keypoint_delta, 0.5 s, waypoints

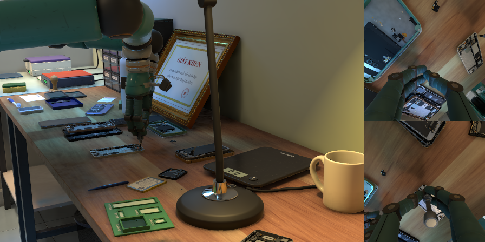R -111 329 1225, 1 100 0, -34 0 -94, 3, tips 0 -9 145, 12 9 146, -12 13 145. L -137 353 1380, -20 95 -23, -34 -29 -90, 0, tips 0 6 145, 12 -4 146, -12 -3 146. Base. Camera 391, -1 25 97, 100 2 0

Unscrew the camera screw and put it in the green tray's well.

R500502501499501496502501504t500514493i500495498m500483492 L500500500t500498499i500502499m500502500 B500500500
